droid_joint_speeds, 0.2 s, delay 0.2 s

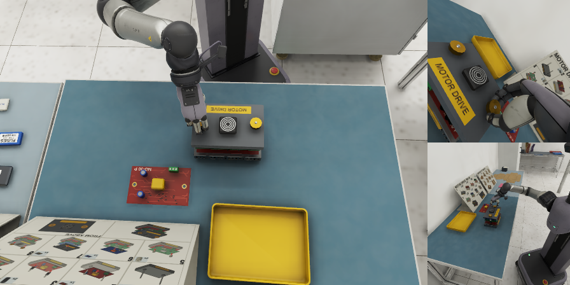R joints 153 107 46 123 -117 -84 38, 413 -379 121, -1 0 -100, 94 -33 -1, 19, tips 10 24 104, 20 56 105, 4 55 105, -9 35 49. Torso joints 622. Base. Camera 717 -472 775, -34 13 -93, 47 88 -5

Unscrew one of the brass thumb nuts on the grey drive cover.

[0.00, -0.53, -0.28, -0.91, 1.54, -0.13, -2.46, 0.95, 0.000, 0.000, 0.000, 0.000, 0.000, 0.000, 0.000, 0.000, 0.000, 0.000, 0.000, 0.000, 0.000, 0.000, 0.000, 0.00]
